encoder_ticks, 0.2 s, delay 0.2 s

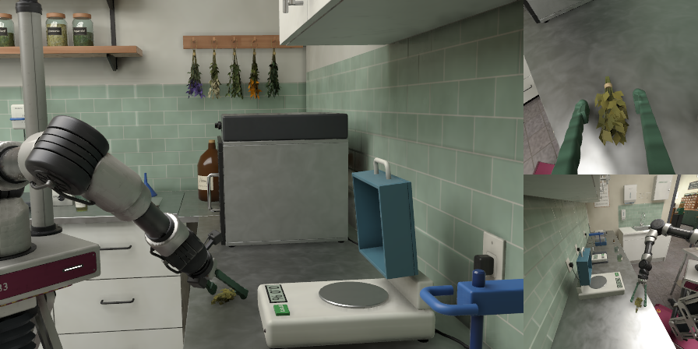R joints 10 77 52 118 25 0 58, 353 414 23, -20 75 -63, 96 26 1, 71. Torso joints 325. Camera 1229 -494 484, -63 76 -13, 77 64 -2
2163,2919,2643,3387,2334,2043,2712,71,325

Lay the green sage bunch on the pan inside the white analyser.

2164,2920,2643,3388,2334,2041,2711,31,325
